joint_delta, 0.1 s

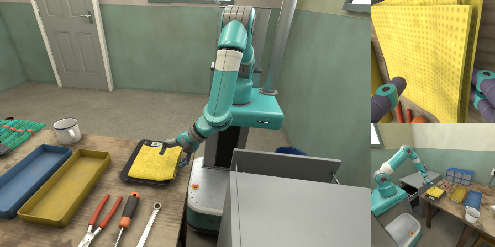R joints 12 47 108 -83 47 -52, 431 -220 53, 0 -62 -78, 0 78 -62, 52, tips 0 -34 122, 10 32 123, -10 33 123. Torso joints 484. Camera 947 -92 512, -84 -13 -52, -16 99 2

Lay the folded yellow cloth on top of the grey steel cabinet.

R500497500503501495477t500512500i500488500m500488500
